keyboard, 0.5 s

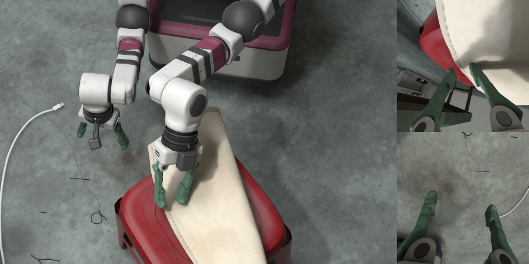R -252 1158 620, -8 100 -3, -96 -7 27, 100. L -67 979 388, -16 79 -59, 86 41 31, 29. Camera 1297, -1 88 48, 100 1 0

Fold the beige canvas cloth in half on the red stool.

L> d12 r1 w4
